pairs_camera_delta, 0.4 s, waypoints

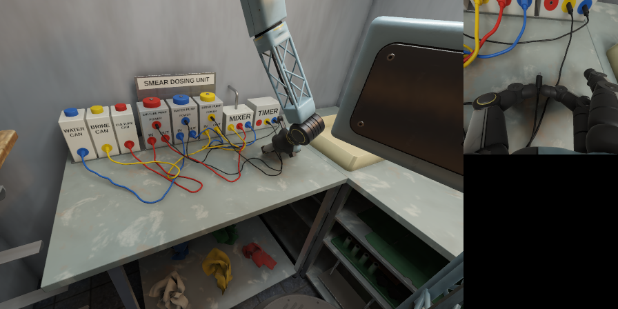R 192 -24 959, -17 21 96, 95 -22 22, 5, tips 0 -19 159, 30 91 178, 0 9 161, -30 97 175. Camera 1332, 7 -82 -56

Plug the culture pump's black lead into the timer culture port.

position x=+0 y=+0 z=+0 grip=-5 thumb thumb_x=+0 thumb_y=+15 thumb_z=-9 index index_x=+0 index_y=+22 index_z=-12 middle middle_x=+0 middle_y=-21 middle_z=-15 ring ring_x=+0 ring_y=+20 ring_z=-12
